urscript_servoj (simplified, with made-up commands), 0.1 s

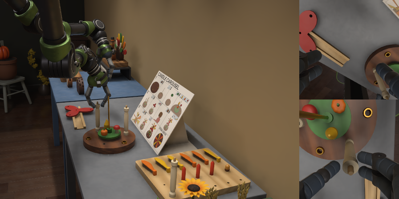R joints -40 15 74 -38 -78 -103, 504 47 167, -1 0 -100, -85 53 1, 24, tips 0 -21 146, 12 20 146, -12 20 146. L joints 4 39 48 42 -95 92, 664 191 249, -13 -3 -99, 5 -100 3, 75, tips 0 47 145, 12 -46 147, -12 -45 147. Torso joints 826. Base. Camera -458 -1070 685, 72 61 -32, 65 -76 3
right: servoj([-0.6979, 0.2564, 1.2992, -0.6689, -1.3626, -1.8057])
right: rq_move(206)
right: set_thumb([0.000, -0.021, 0.146])
right: set_index([0.012, 0.020, 0.146])
right: set_middle([-0.012, 0.020, 0.146])
left: servoj([0.0783, 0.6870, 0.8445, 0.7245, -1.6544, 1.6065])
left: rq_move(103)
left: set_thumb([0.000, 0.047, 0.145])
left: set_index([0.012, -0.046, 0.147])
left: set_middle([-0.012, -0.045, 0.147])
set_torso([0.826])
set_base([0.000, 0.000, 0.0000])

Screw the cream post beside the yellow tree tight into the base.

right: servoj([-0.6513, 0.1667, 1.4175, -0.4674, -1.0450, -2.3670])
right: set_thumb([0.000, -0.021, 0.145])
left: servoj([0.0782, 0.6864, 0.8456, 0.7242, -1.6546, 1.6068])
left: rq_move(102)
set_base([0.000, 0.000, -0.0001])
